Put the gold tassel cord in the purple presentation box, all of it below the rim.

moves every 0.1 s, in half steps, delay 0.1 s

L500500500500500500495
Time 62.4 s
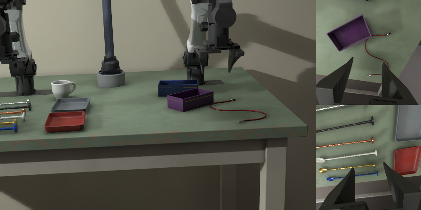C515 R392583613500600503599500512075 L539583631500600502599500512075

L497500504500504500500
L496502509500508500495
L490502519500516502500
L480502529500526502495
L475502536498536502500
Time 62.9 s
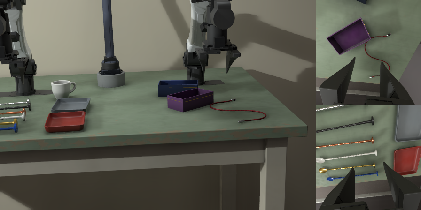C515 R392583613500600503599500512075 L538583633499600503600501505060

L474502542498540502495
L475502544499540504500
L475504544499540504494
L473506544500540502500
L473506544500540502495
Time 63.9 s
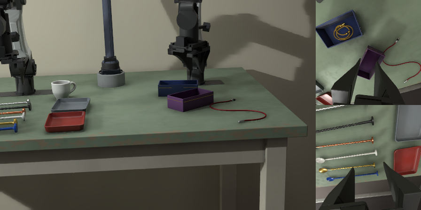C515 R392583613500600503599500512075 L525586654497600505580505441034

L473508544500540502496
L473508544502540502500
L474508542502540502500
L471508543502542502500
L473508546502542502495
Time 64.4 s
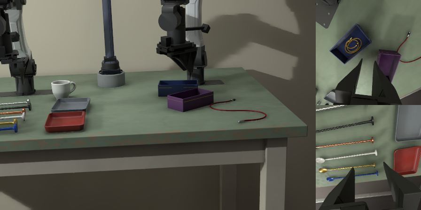C515 R392583613500600503599500512075 L519588665497600507556507417030

L475512544502540502500
L475516544502540502500
L476518542502540502500
L476516540502538502500
L481514535502532500500
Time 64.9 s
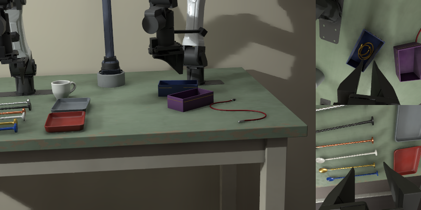C515 R392583613500600503599500512075 L513591676498600509524509403025

L487510524502522500500
L493506515502512500500
L497502506500506500500
hold
hold
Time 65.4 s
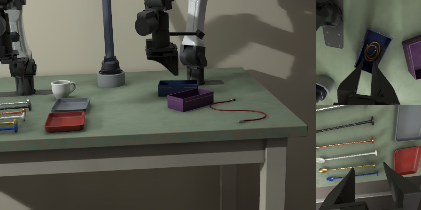C515 R392583613500600503599500512075 L510593680499599511511511401025

L500502502500502502494
L499508506502500502500
L500516512502498502500
L499524514501496504500
L500530512501494504500
L500538508
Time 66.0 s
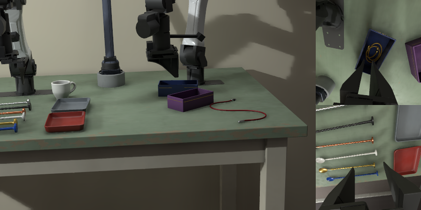C515 R392583613500600503599500512075 L510596682497599511512512401019

L501542506502498502500
L501542506
L499540504
L500536502
L500530498
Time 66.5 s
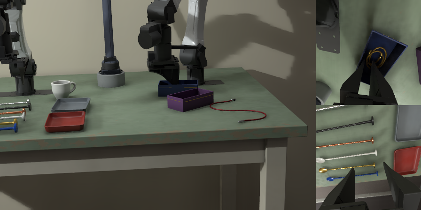C515 R392583613500600503599500512075 L510605683496599512514512402019

L502518500
L500508502
L502506502
hold
L502506502502500500481
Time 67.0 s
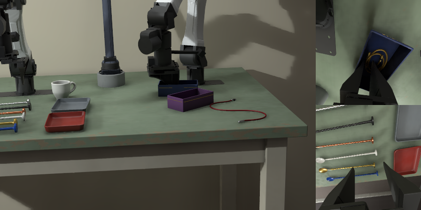C515 R392583613500600503599500512075 L510608683495599512514512402019

L500508502
hold
L502508502
hold
hold
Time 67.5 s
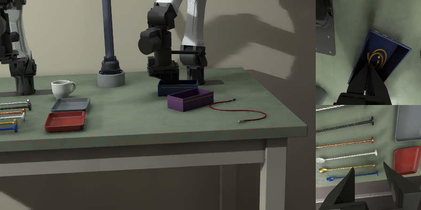C515 R392583613500600503599500512075 L510608683495599512514512402003

L501498504500500498500
L501484504498500498500
L502458500496500499500
L499432496492500500500
L497410495490500500500
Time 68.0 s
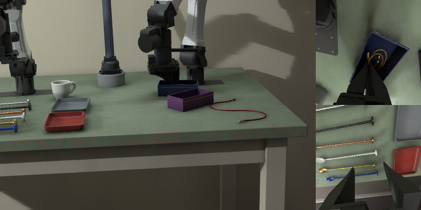C515 R392583613500600503599500512075 L511605683497599511514512402003

L500402500490500500500
L502404500490500498500
L502414500490500498500
L502438500
L504460501496500499500
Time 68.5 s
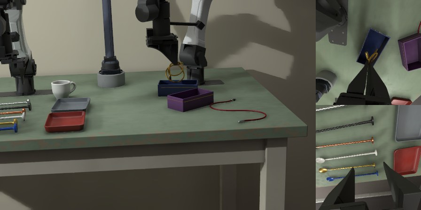C515 R392583613500600503599500512075 L510583682497600502514503401003

L502478502
L500488500
hold
hold
hold
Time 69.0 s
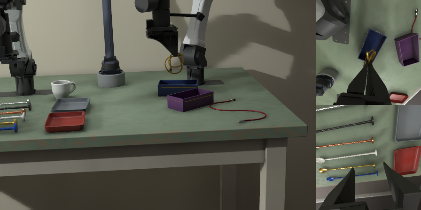C515 R392583613500600503599500512075 L511578682497600501515501401003

hold
hold
L502498492498498500500
L504496480498494500500
L503496464498488500500
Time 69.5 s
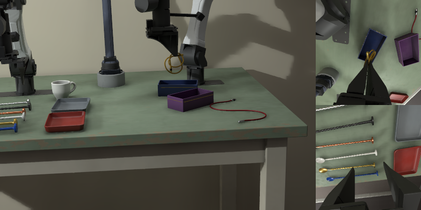C515 R392583613500600503599500512075 L511578682497600501515501401003

L504494446500482500500
L508496426500474500500
L513496413498470500500
L519498404498466500500
L519500402500466500500
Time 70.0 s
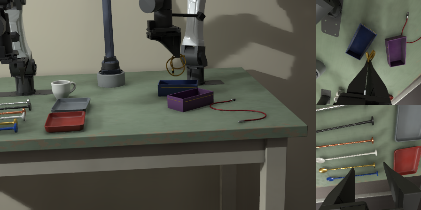C515 R392583613500600503599500512075 L512577668497600500532501405003

L517506401502464500500
L514508405502466500500
L513508421500470498500
L512506437500476498500
L510506457502482500500
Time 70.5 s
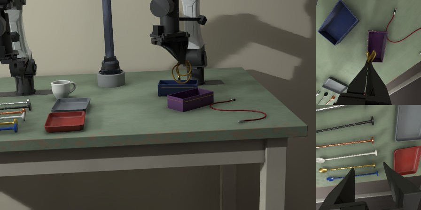C515 R392583613500600503599500512075 L515578645497600499557501418003

L508506471502488500500
hold
L501502494500496500500
hold
hold
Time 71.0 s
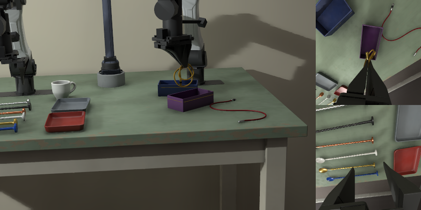C515 R392583613500600503599500512075 L517579638497600499564501423003

hold
hold
hold
hold
hold
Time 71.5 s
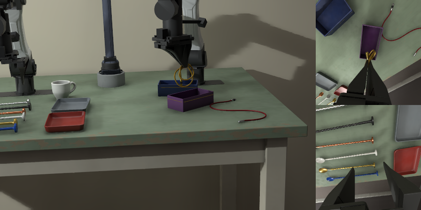C515 R392583613500600503599500512075 L517579638497600499564501423003

hold
hold
L504516499500494498500
L509532496500490498500
L509552496500490498500
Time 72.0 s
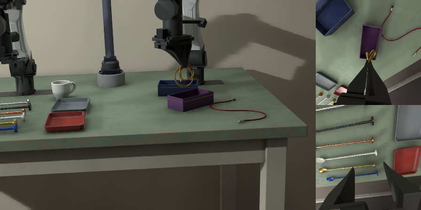C515 R392583613500600503599500512075 L517580638498600498564500424003

L509564498
L510564510500496498500
L514558521
L518548534
L519542538
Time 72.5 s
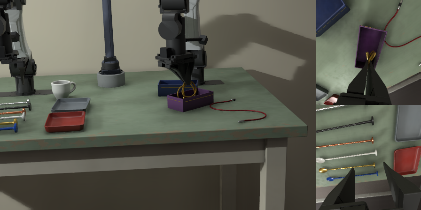C515 R392583613500600503599500512075 L519594639499600498568500426003

L516540532
L512542521
L508538512
L507530507
L503518505
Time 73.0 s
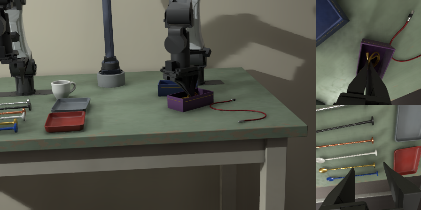C515 R392583613500600503599500512075 L522605645498600498568500427003

L504510503
hold
hold
hold
L502502502502500500513
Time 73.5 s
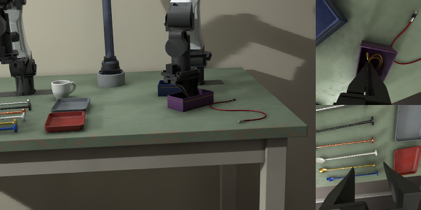C515 R392583613500600503599500512075 L522607645498600498568499427003

hold
hold
hold
L502500500
L502492500
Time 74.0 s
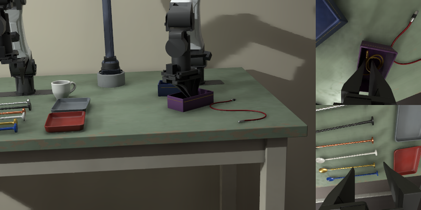C515 R392583613500600503599500512075 L522606645498600498568500427016

L502478500
L500458498
L500438498498500500518
L502420502
L502412511498498500515
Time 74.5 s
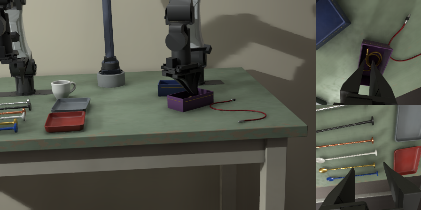C515 R392583613500600503599500512075 L522600646499600499568500427029

L504412523
L505424529
L505444529
L502462519
L502480511
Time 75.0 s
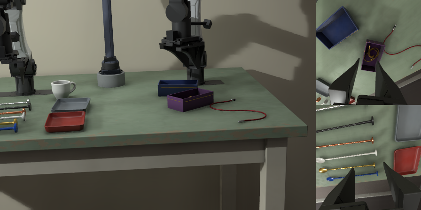C515 R392583613500600503599500512075 L523581651499600499568500427044

hold
L500496500
hold
hold
hold
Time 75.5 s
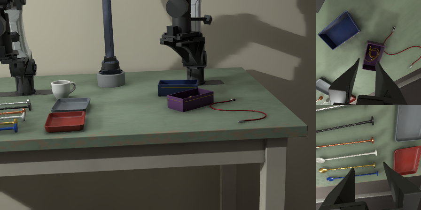C515 R392583613500600503599500512075 L523579652499600499568500427044

hold
hold
hold
hold
hold
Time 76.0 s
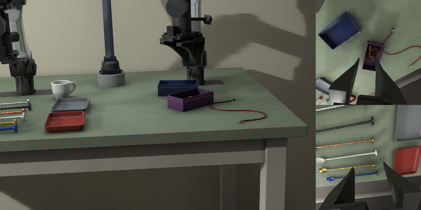C515 R392583613500600503599500512075 L523579652499600499568500427044

done
